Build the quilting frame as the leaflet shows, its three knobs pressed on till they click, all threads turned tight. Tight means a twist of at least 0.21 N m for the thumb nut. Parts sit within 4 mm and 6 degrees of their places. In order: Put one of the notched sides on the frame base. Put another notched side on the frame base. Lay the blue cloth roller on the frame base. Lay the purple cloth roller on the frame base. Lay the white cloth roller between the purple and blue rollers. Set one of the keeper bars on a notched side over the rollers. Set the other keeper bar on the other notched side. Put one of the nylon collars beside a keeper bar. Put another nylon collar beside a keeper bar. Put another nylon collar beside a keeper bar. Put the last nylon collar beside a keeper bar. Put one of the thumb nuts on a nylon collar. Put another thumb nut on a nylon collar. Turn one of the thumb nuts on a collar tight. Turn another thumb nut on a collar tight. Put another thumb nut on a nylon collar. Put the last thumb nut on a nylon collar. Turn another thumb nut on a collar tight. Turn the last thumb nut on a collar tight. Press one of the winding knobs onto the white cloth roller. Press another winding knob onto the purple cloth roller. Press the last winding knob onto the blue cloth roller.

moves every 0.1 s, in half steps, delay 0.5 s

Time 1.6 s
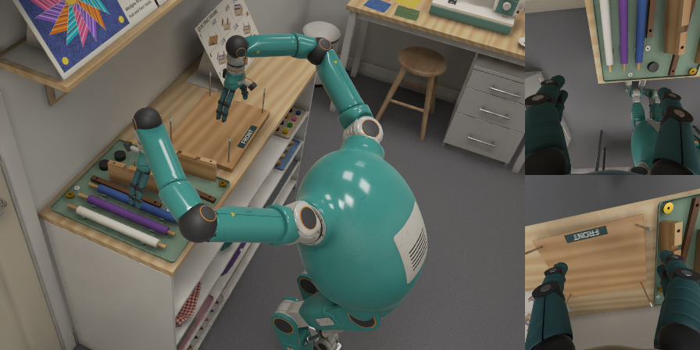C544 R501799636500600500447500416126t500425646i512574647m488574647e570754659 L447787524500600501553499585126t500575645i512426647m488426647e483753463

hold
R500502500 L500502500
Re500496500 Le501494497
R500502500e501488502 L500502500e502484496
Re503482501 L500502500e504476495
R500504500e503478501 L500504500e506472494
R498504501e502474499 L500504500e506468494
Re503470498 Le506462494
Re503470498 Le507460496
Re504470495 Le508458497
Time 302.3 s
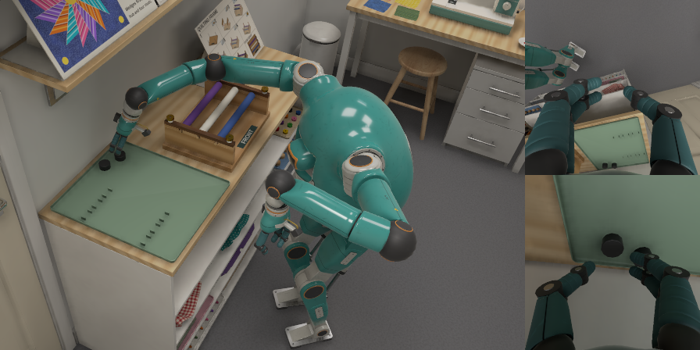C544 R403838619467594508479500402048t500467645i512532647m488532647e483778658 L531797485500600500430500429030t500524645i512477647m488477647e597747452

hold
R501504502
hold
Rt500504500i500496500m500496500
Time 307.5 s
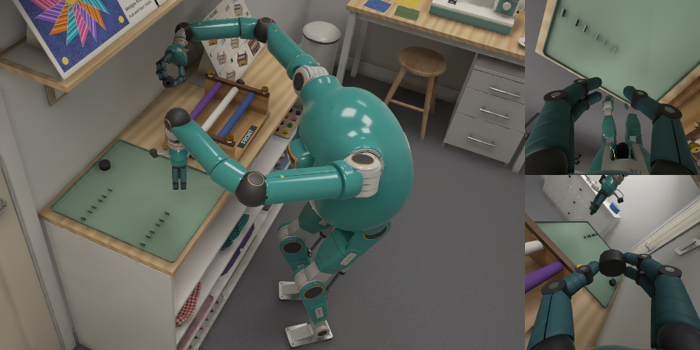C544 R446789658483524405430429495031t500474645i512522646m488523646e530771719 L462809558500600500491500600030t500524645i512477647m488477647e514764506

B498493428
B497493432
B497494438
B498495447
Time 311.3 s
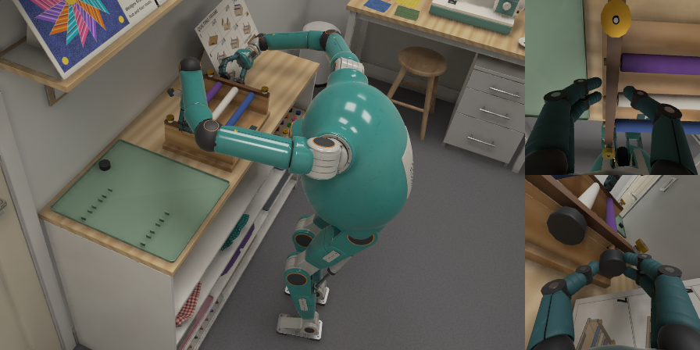C544 R493826720441524423435429527031t500474645i512522646m488523646e594792739 L464818629500600500539500592030t500524645i512477647m488477647e485769558

R497500492
Rt500519494i500485495m500485496
Rt500521493i500483495m500483495
Rt500524491i500481493m500481494
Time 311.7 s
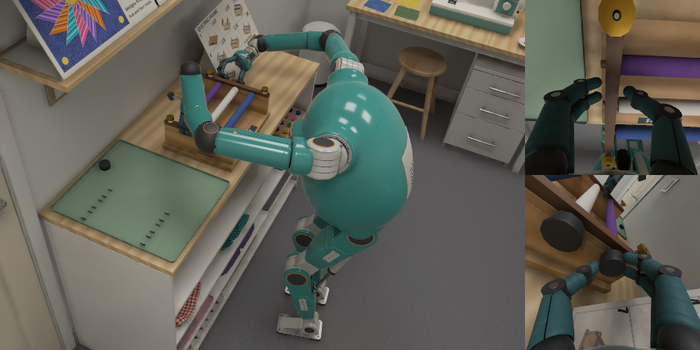C544 R492826716441524423435429527031t500474645i512523646m488523646e594792739 L464820630500600500539500592030t500524645i512477647m488477647e485770558

Rt500525490i500480493m500480493
hold
L501500497
hold
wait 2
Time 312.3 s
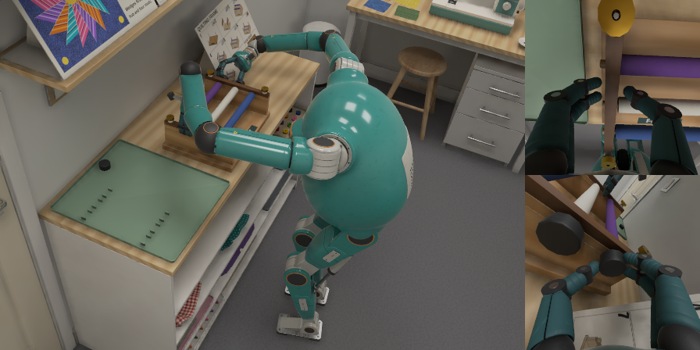C544 R491826716441524423435429528031t500475645i512522646m488523646e594792739 L464820630500600500539500592030t500524645i512477647m488477647e485770558

Lt500495500i500506500m500505500
hold
Lm500505500
Lt500495500i500506500m500505500
Lt500496500i500506500m500505500
Lt500496500i500506500m500505500
Lt500498500i500501499m500501500
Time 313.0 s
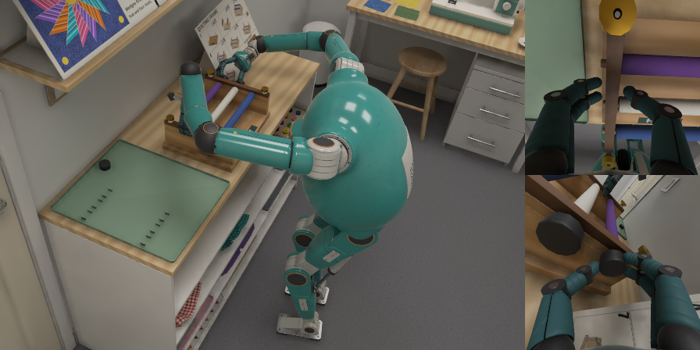C544 R491826716441524423435429528031t500475645i512522646m488523646e594792739 L464820629500600500539500592026t500522645i512479647m488479647e485770558

Lt500491496i500508496m500507497
Lt500482492i500515493m500514494
Lt500476487i500521490m500519491
L500502500t500477488i500520491
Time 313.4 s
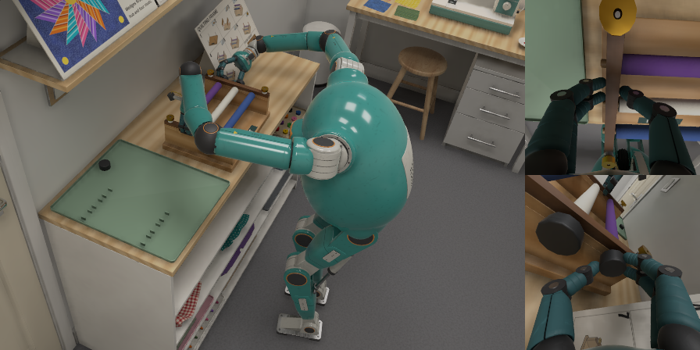C544 R491826715441524423435429528031t500475645i512522646m488523646e594792739 L464820629500600500539500592016t500517646i512485648m488484647e485770558

L500508500i500520491m500519492
L501510502
R497500495
R494500492
R494500487 L500510500
R493498483
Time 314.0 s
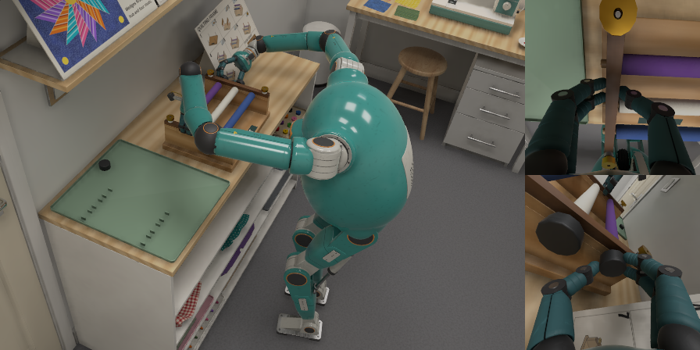C544 R492826715441524423435429528031t500475645i512522646m488523646e594792739 L464820629500600500539500592012t500515644i512486646m488486646e485770558

R491498479
hold
R492500481i500481494
R494500487
R498500494500498500500
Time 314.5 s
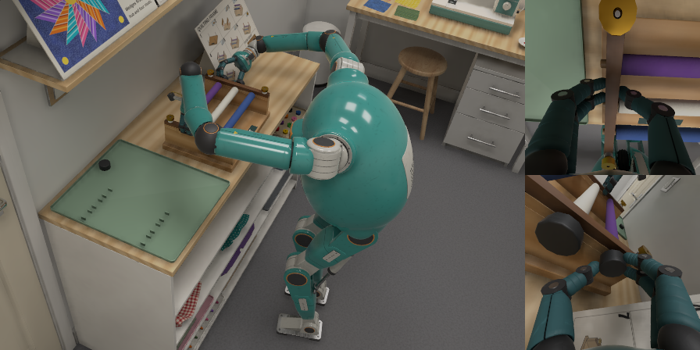C544 R491826715441524423435429528031t500475645i512522646m488523646e594791739 L464820629500600500539501592012t500514644i512486646m488485646e485770558

R500500500
R502500506
R503500512
R506500516t500519493i500485495m500484495
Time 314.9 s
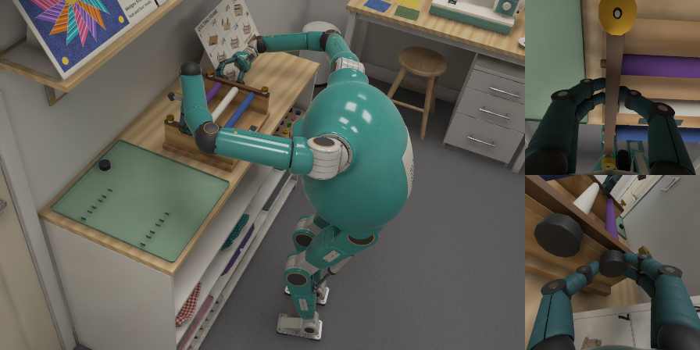C544 R491826715440524424435429528031t500475645i512522646m488523646e594791739 L464820629500600499539501592012t500514644i512486646m488485646e485770558

R504500514t500517494i500487496m500486495
Rt500519494i500485496m500485495
Rt500521492i500483495m500483494
Rt500524491i500481494m500481494
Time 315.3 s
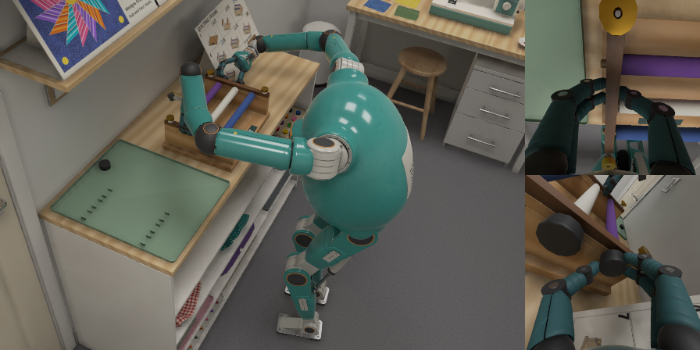C544 R492826716441524423435429527031t500475645i512523646m488523646e594792739 L464820629500600500539500592012t500515644i512486646m488486646e485770558

Rt500525490i500481493m500480493
R501500504 L500506500
R498500497 L500500500
R497500495 L500498500
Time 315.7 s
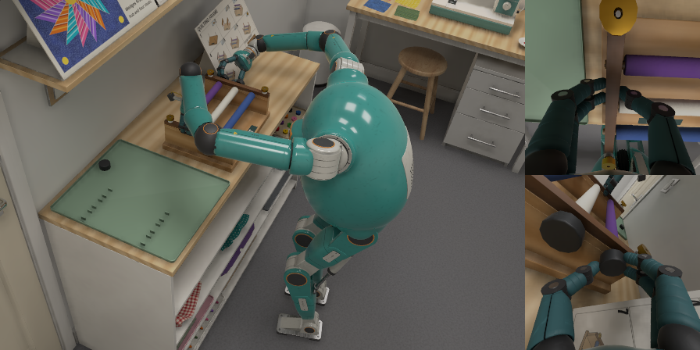C544 R492826717441524423435429527031t500474645i512523646m488523647e594792739 L464820629500600500539500592012t500515644i512486646m488486646e485770558

Rt500523491i500483494m500482493 L500498500
Rt500518494i500487496m500486495 L500498500502500499500
hold
Rm500486496
hold
R499500498
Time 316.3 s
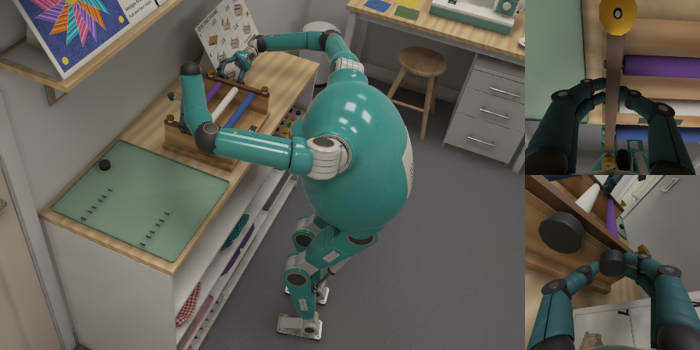C544 R492826716441524423435429527031t500475645i512522646m488523647e594791740 L464820629500600500539500592012t500515644i512486646m488486646e485770558

L500496500
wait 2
Rt500509497i500493498m500493498 Lt500488495i500510496m500510496
R498502501t500501500i500499500m500499500 L500494500t500500499i500501500m500501500
Rt500499500i500502500m500502500 Lt500501500i500499500m500499500
R501502502t500498500i500503500m500503500 L500494500t500502500i500497500m500497500
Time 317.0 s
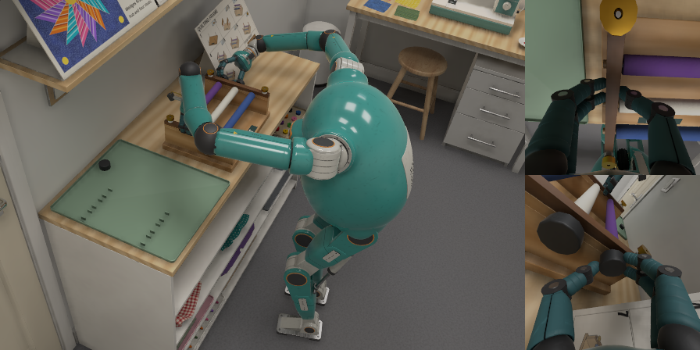C544 R492826716441524423435429527032t500474645i512523646m488523647e594791740 L464820629500600500539500592012t500515644i512486646m488486646e485770558

R502502503t500497500i500504500m500504500 Lt500503500i500496500m500496500
R502502506t500493500i500509500m500508500 L500494500t500506500i500494500m500494500
R507500522t500494500 L501474494500496500500t500506500
R513496534504498499500t500497500i500506500 L504456485500490500500i500496500m500496500
R503480534521492491500 L512456456500468500500t500502501
R485464524538484484500 L520468422499446498500
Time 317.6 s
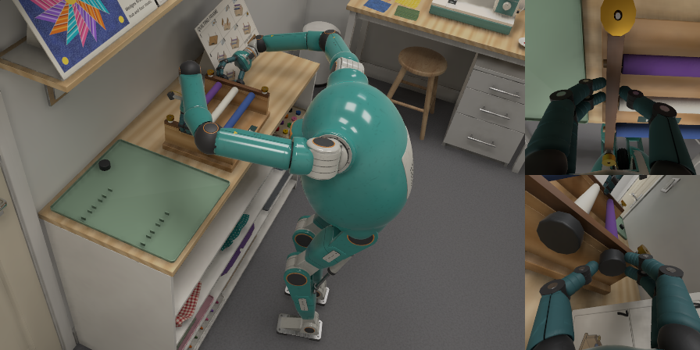C544 R492826716441524423435429527037t500471645i512525646m488526647e594791739 L464819629500600500539500592018t500518645i512483647m488483646e485769558

R470450513553478482500 L524478402499434498500
R463446506560474482500 L524484400499430498500
R462442504565474485500 L526484398499430498500
R462444504566474487500 L525484401499430498500
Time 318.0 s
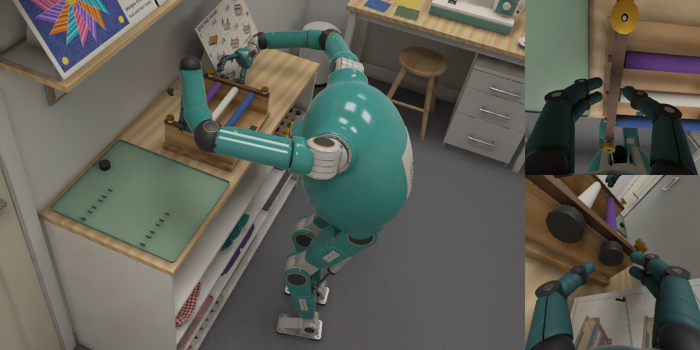C544 R493825722444531423433429521049t500466645i512533646m488532647e593788740 L466812625500600500528500596029t500524645i512478647m488478647e485765553

R462442504568474490500 L525484401499430498500
R461442502568474493500 L526484398499430498500
R462444501568474498500 L525482401499430498500
R462446501568474500500 L525482401499430498500
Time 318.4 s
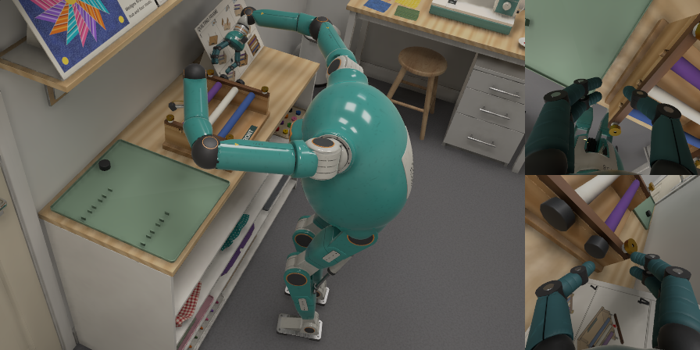C544 R486814725463567436424438479049t500466645i512533646m488533647e579776739 L471807603500600501478499597030t500524646i512477647m488477647e486763531

R463446503568474505500 L525484401499432498500
R465448502565476507500 L525484401499430498500
R471458500553480508500 L525482401499430498500
R479470502539486508500 L525484401499432498500
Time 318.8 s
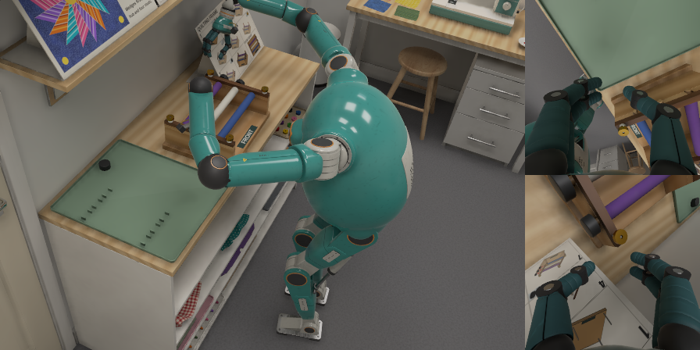C544 R478803727476593471430463439049t500466645i512533646m488533647e564766735 L477804582500600501431499573030t500524646i512477647m488477647e493760510

R489484502521492506500 L525484404499432498500
R497496499 L524484407499434498500
L518486423497446499500
L514490445497462499500
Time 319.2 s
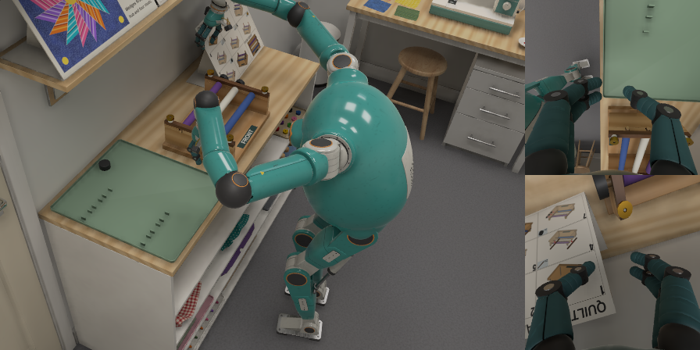C544 R471792728473596511444494417049t500466645i512533646m488533647e557759730 L483800560500600501404500528030t500524646i512477647m488477647e508755491

L507494471499480498500
hold
hold
hold
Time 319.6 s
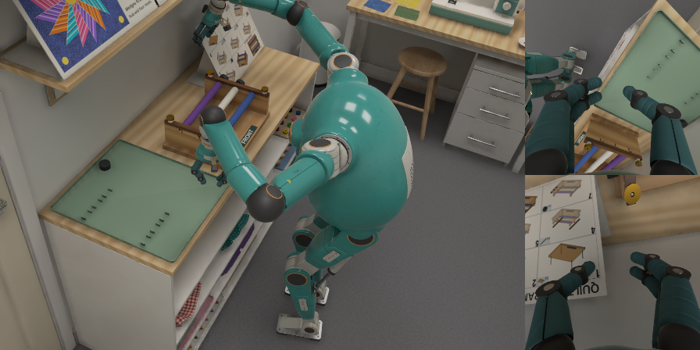C544 R470790728470594518447500415049t500466645i512533646m488533647e556758730 L488797541500600500402500481030t500524646i512477647m488477647e527749478

hold
hold
R501500502 L498502501
hold
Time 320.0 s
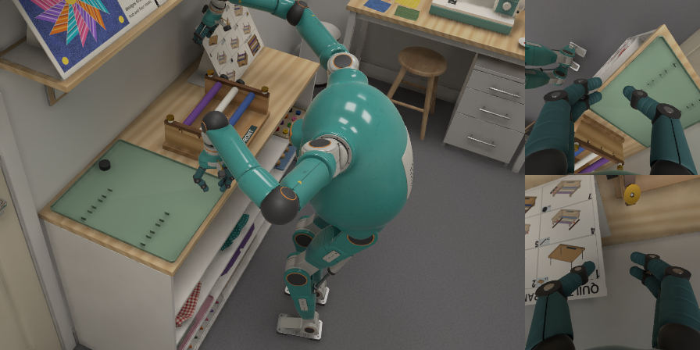C544 R470790728471594518447500415049t500466645i512533646m488533647e556758730 L489796537501600500404501472030t500524646i512477647m488477647e531748476

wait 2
B500500503
B501502511
B502503523
B503505536
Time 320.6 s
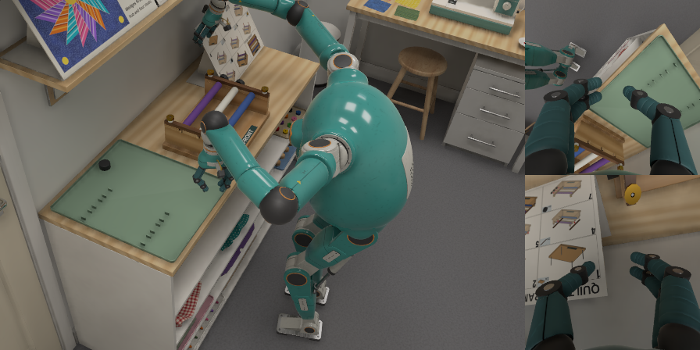C544 R470790728471594518447500415049t500466645i512533646m488533647e556758730 L489796537501600500404500473030t500524646i512477647m488477647e530748476

B503507547
B504508557
B504509564
B504510570
B505511574
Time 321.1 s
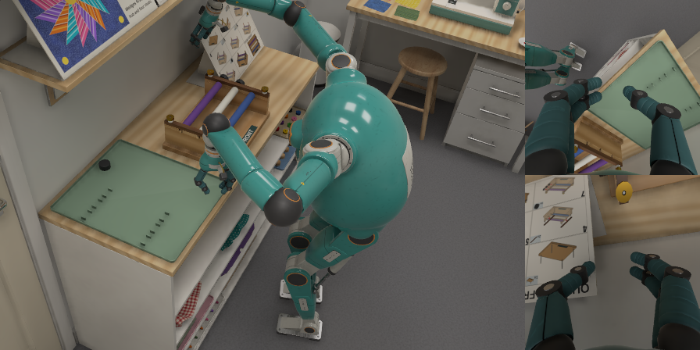C544 R463790722470594517451500413049t500466645i512533646m488533647e547758726 L491796531501600500405500468030t500524646i512477647m488477647e537748471

B505511576
B505511577
B505511575
B505510570
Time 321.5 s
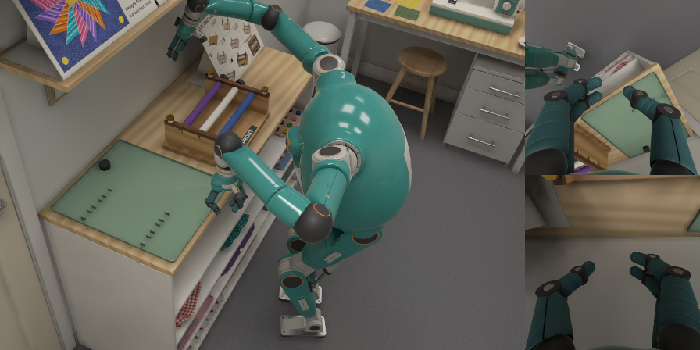C544 R441790693467594511468500405049t500466645i512533646m488533647e521758711 L502796511500600500412500452030t500524646i512477647m488477647e560748459

B504509563
B503507555
B503506545
B503505535
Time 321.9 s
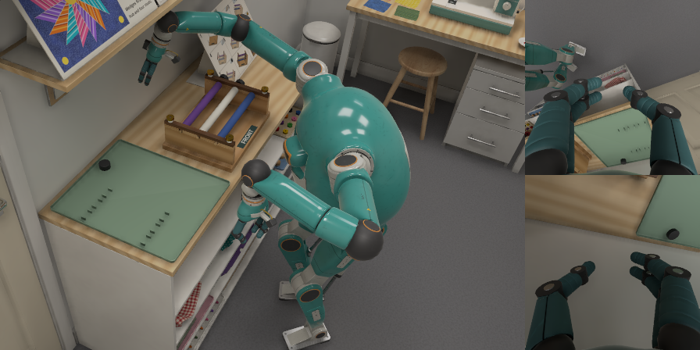C544 R418790645466594502493500400049t500466645i512533646m488533647e494758687 L525796485500600500428500431030t500524646i512477647m488477647e590748450

L500500500 B502503523
B501501510
hold
hold
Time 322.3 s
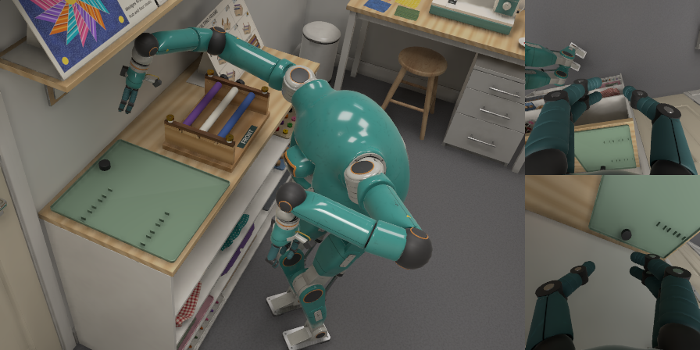C544 R411790614466594497508500400049t500466645i512533646m488533647e478758665 L541796472500600500439501421030t500524646i512477647m488477647e613748448

hold
hold
R489526502i500499500m500499500
R479554504
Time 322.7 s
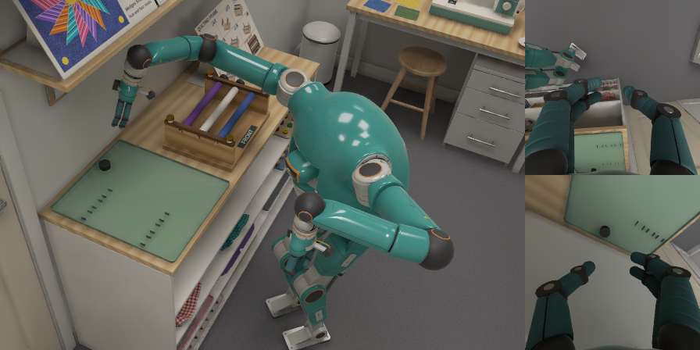C544 R410790602466594495514500401049t500466645i512533646m488533647e475758659 L548796468500600500444501417030t500524646i512477647m488477647e619748449

R468582507
R462592508
R462600508
R461598507
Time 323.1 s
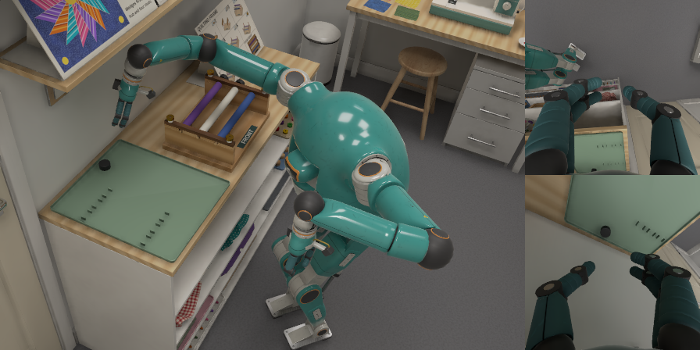C544 R409790603466594495514500401049t500466645i512533646m488533647e475759660 L547796468500600500444501417030t500524646i512477647m488477647e618748449

R462598508500502500500
R462596508
R468580507
R479558504
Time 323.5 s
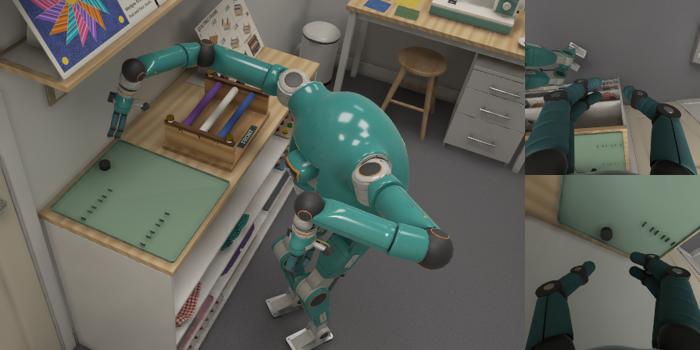C544 R402809604466594495514500401049t500466645i512532646m488532647e473767659 L547796468500600500444501417030t500524646i512477647m488477647e618748449

R489528502
R496508501
hold
hold
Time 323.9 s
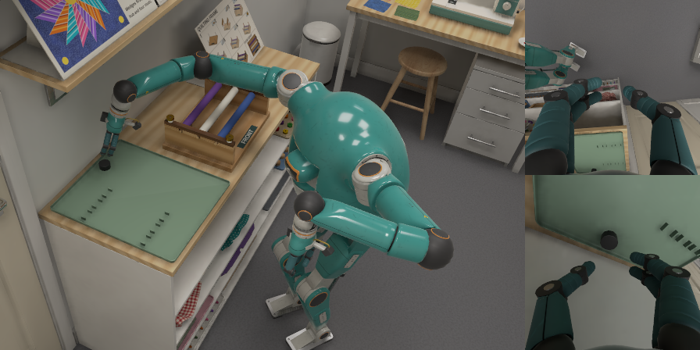C544 R394830606467594496513500401049t500466645i512532646m488532647e472776654 L547796468500600500444500417030t500524646i512477647m488477647e618748448

R501514502
R502528503
R501536502
R500534500
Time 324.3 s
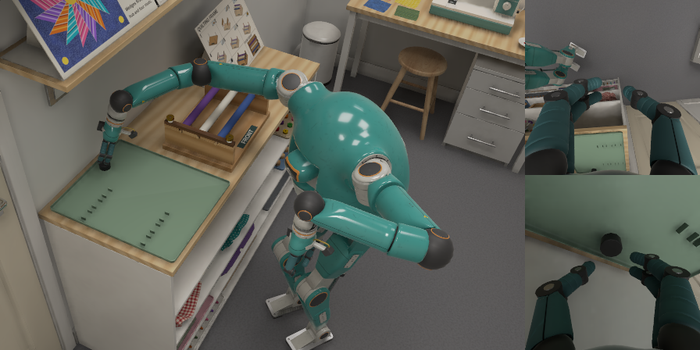C544 R392835606466594495513500401049t500466645i512532646m488532647e472778653 L547796468500600500444500417030t500524646i512477647m488477647e618748449

R500536500
R501534502
R500520500
R500506500
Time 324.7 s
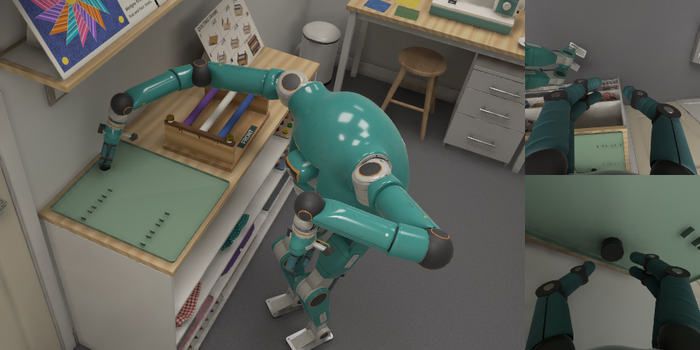C544 R392841607466594495513500401049t500466645i512532646m488532647e472780653 L547796468500600500444501417030t500524646i512477647m488477647e618748449

hold
hold
Rt500505500i500496501m500495500
hold
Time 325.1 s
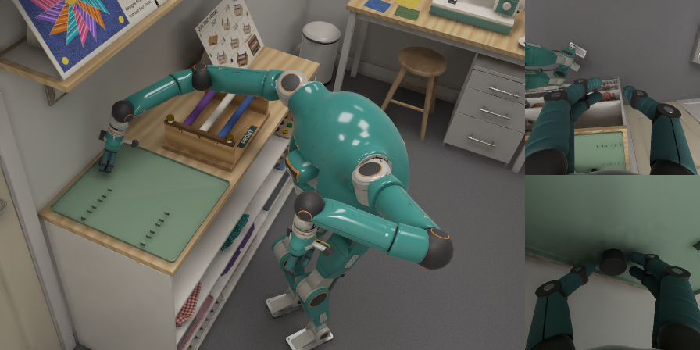C544 R392846607466594495513500401049t500466645i512532646m488532647e472783653 L547796468500600500444500417030t500524646i512477647m488477647e618748449

Rt500505500m500495500
Rt500505500i500495500m500495500
Rt500505500i500494500m500495500
Rt500505500m500495500
Rt500499500i500495500m500499500
Rt500499500i500495500
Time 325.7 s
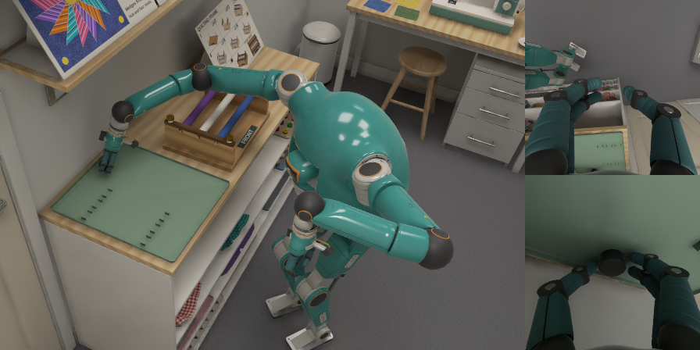C544 R392846606466594495513499401042t500470645i512531647m488528647e472783653 L548796468500600500444500417030t500524646i512477647m488477647e618748448

Ri500495500
Ri500495500
Ri500495500
Rt500506499i500496499m500495499
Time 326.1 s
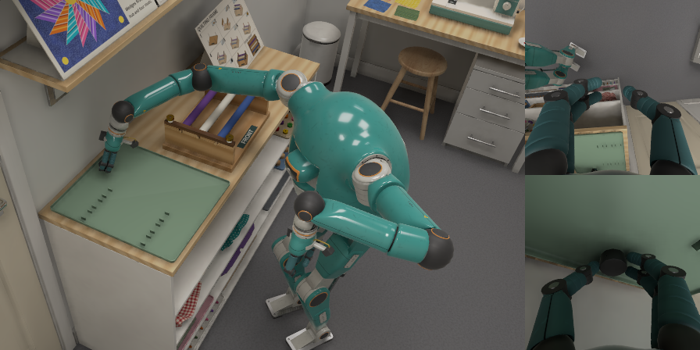C544 R392846606466594495513499401035t500474646i512527647m488525647e472783653 L547796468500600500444501417030t500524646i512477647m488477647e618748449

Rt500516495i500489496m500487496
Rt500525490i500482493m500481493
R502490503t500526489i500480493m500480493 L491502508500508500500
R507464503499502496500 L475506524500526500500
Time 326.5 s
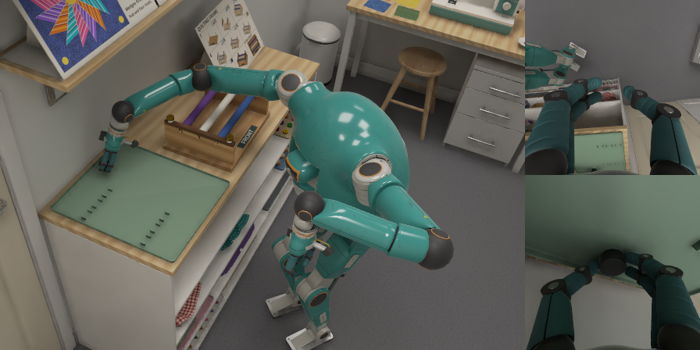C544 R392846606466594495513499401036t500472646i512525647m488525647e472783653 L547796468500600500444501417030t500524646i512477647m488477647e618748448

R522440504491508482500t500522491i500482494m500482494 L458508542500544500500
R551436512482518462500t500517494i500486496m500486496 L446512556500556500500
R570440518473526448500t500518494i500485496m500485496 L437514564501564502500
R580446519468528445500t500521493i500483495m500483495 L435514565501568502500
R582448522465528444500t500524491i500481494m500481494 L435514565500568500500
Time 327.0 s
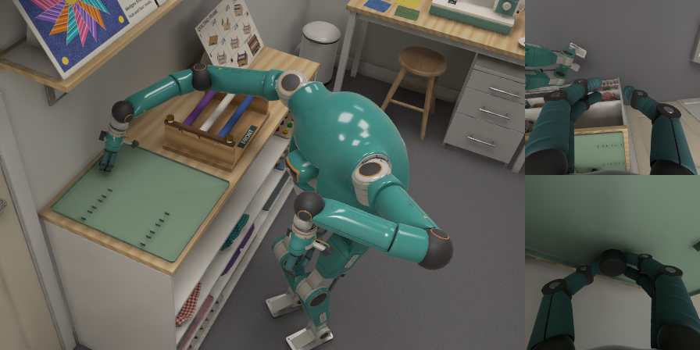C544 R393844607467594495513500401031t500475645i512523646m488523646e472782653 L546797470500600500440501420030t500524646i512477647m488477647e615749447

R582450522461528445500t500525490i500480493m500480493 L435516565500568500500e400520512
R582452522457528447500 L435516565501566502500e404516521
R585452523454528449500 L435514565501568502500e405520527
R586452524451528451500 L437516564501568502500
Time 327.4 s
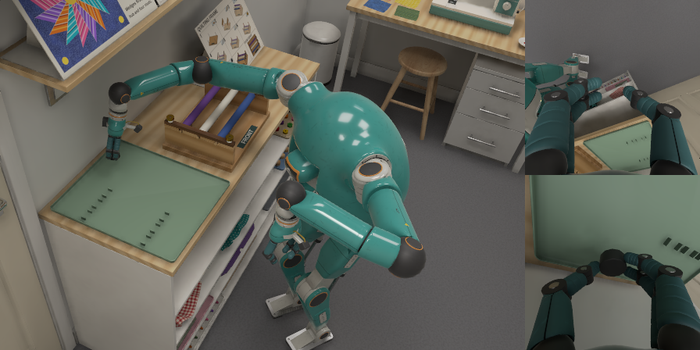C544 R407830610497598480492480402031t500475645i512523646m488523646e473776658 L532800483500600500409500459030t500524646i512477647m488477647e594755445

R586452524448528455500e567490593 L437514564501566502500
R583454524448528458500e574478590 L439514563500564500500
R578456523448526462500 L444512559501562502500
R568466519453524469500 L442514558501560502500
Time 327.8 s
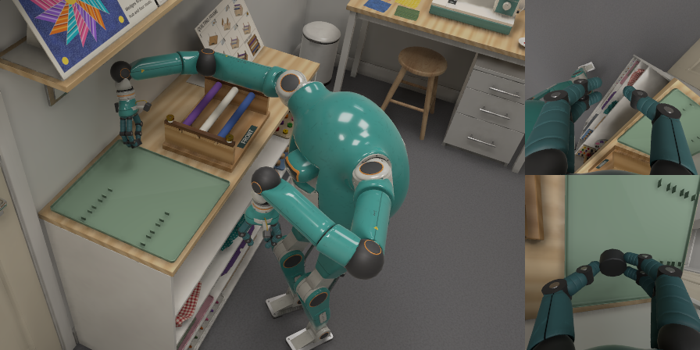C544 R423820613523586454465463414031t500475645i512523646m488523646e479776671 L519802496501600500400501502030t500524646i512477647m488477647e572760449

R551490512466518477500 L441514559499562503500e438496551
R531508506478512486500 L442514558499562503500e445486551
R514510503t500521492i500483494m500483494 L452510547501550502500e457492543
R504504502t500517494i500486496m500486496 L466508532501534502500
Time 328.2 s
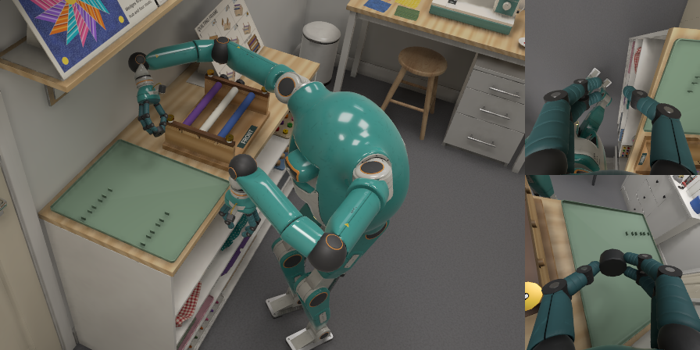C544 R442809617532554422436451440031t500475645i512523646m488523646e495772690 L506805509501600500413501550030t500524646i512477647m488477647e554764458

R500498500498500501500 L486504514501516502500
hold
L499500498500500500500
L499500498
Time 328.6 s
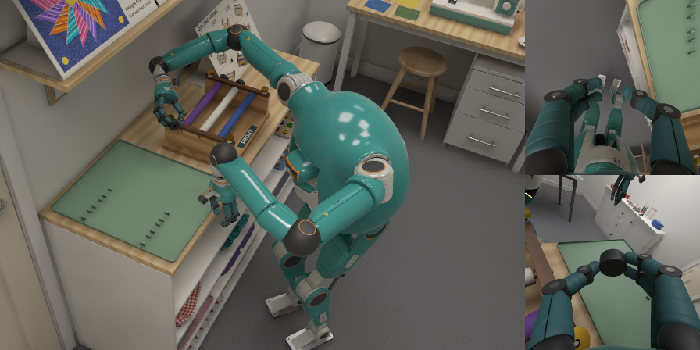C544 R451807619528531409423450460031t500475645i512523646m488523646e502767696 L493808522501600500444501583030t500524646i512477647m488477647e542763468

L500500500
B500500499
B500500493
B500500483
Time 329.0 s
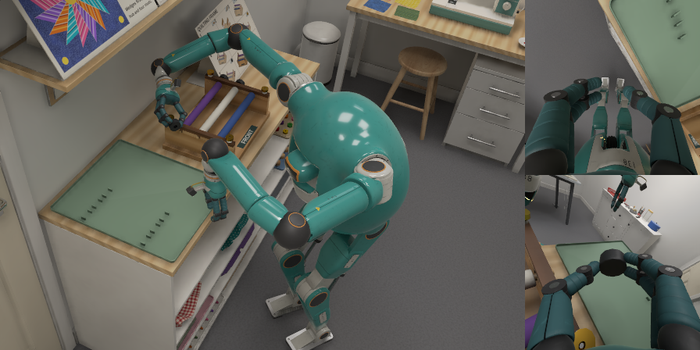C544 R451807619528530409423450460031t500475645i512523646m488523646e502767696 L490809524500600500453500588030t500524646i512477647m488477647e540764470

B500500472
B500500462
B500499453
B500499445
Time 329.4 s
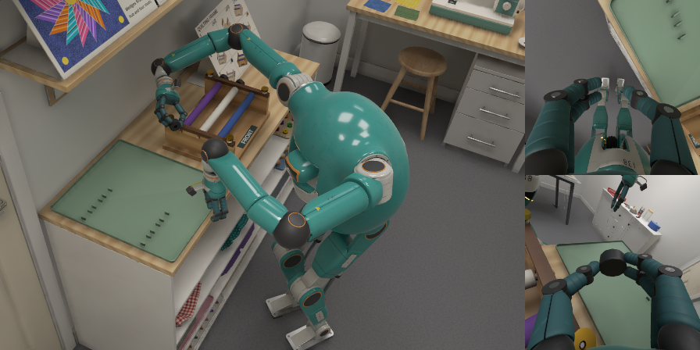C544 R452807620527530408423450461031t500475645i512523646m488523646e503767697 L490809525500600500454500589030t500524646i512477647m488477647e539764471

B500500437
B500500431
B500500427
B500500424
